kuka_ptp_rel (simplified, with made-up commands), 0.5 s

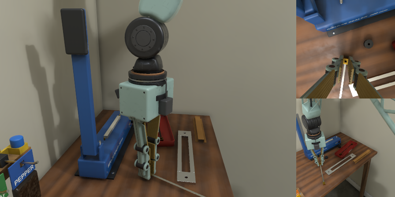R joints 5 48 109 0 22 -159, 764 -59 30, 0 0 -100, -43 -90 0, 14. Torso joints 160. Camera 692 451 400, 13 -94 -32, -99 -14 1

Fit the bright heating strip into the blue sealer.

PTP_REL {A1 1.41, A2 -1.70, A3 -1.73, A4 0.69, A5 3.62, A6 2.51}
GRIP(7.2)
